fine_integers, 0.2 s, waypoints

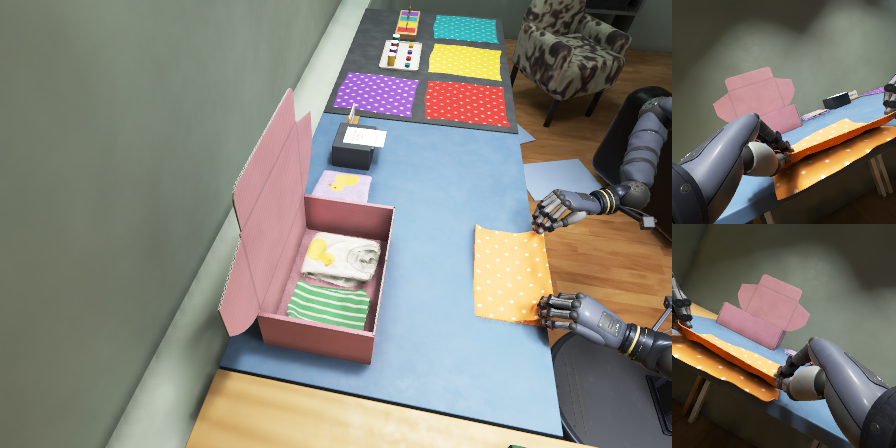R 463 -107 839, 63 35 -69, 72 7 69, 0, tips 15 43 124, 22 50 126, 8 51 127, -13 47 121, -28 50 110. L 476 108 839, 59 -47 -65, -71 7 -70, 0, tips 13 -47 123, 22 -52 126, 5 -53 127, -12 -47 121, -28 -49 110. Base. Camera 812 648 1588, 14 -66 -73, -98 -19 -1
46274,-10673,83931,16589,20571,10437,0,1503,4255,12446,2209,4984,12555,830,5098,12700,-1263,4709,12140,-2794,4952,10963,47646,10825,83910,-16213,21378,-11916,0,1310,-4664,12285,2207,-5204,12620,490,-5275,12744,-1247,-4711,12118,-2796,-4879,10960,0,0,0

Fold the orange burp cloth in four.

46084,-10946,83064,16230,20208,10587,0,2033,8043,10147,1819,2661,11364,478,3810,11937,-1258,4736,12112,-2788,4950,10964,47389,11282,82819,-15953,21236,-11995,4,2001,-8000,10234,1861,-2687,11379,498,-3709,11898,-1244,-4797,12112,-2783,-4963,10956,-19,-2,-1
